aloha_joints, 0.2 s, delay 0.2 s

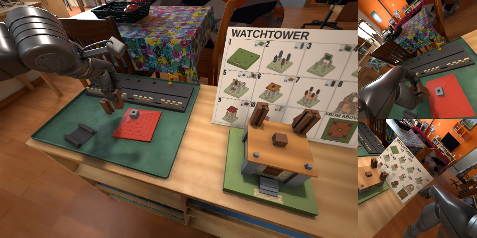R joints 150 81 -77 100 -79 104 -169, 429 -431 307, 0 0 -100, 98 22 0, 96, tips 15 -12 123, 21 106 124, 4 106 125, -13 107 122, -28 104 102. L joints 149 59 -116 115 76 -75 70, 566 283 143, 2 0 -100, -97 -25 -2, 19, tips 15 -29 124, 24 -62 126, 7 -63 125, -10 -43 56, -22 -42 51. Torso joints 87. Base. Camera 251 16 419, 65 16 -74, 17 -98 -6
[2.595, 1.034, -2.018, 2.001, 1.324, -1.314, 1.223, 0.20, 0.015, -0.029, 0.124, 0.024, -0.062, 0.126, 0.007, -0.063, 0.125, -0.010, -0.043, 0.056, -0.022, -0.042, 0.051, 2.619, 1.417, -1.352, 1.740, -1.379, 1.811, -2.953, 1.00, 0.015, -0.012, 0.123, 0.021, 0.106, 0.124, 0.004, 0.106, 0.125, -0.013, 0.107, 0.122, -0.028, 0.104, 0.102, 0.087, 0.000, 0.000, 0.000]

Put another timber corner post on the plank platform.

[2.596, 0.814, -1.946, 2.103, 1.380, -1.356, 1.463, 0.04, 0.017, -0.046, 0.118, 0.022, -0.051, 0.123, 0.006, -0.055, 0.122, -0.010, -0.044, 0.056, -0.021, -0.042, 0.051, 2.616, 1.419, -1.354, 1.742, -1.380, 1.808, -2.954, 1.00, 0.015, -0.012, 0.123, 0.021, 0.106, 0.124, 0.004, 0.106, 0.125, -0.013, 0.107, 0.122, -0.028, 0.104, 0.102, 0.088, 0.000, 0.000, 0.000]
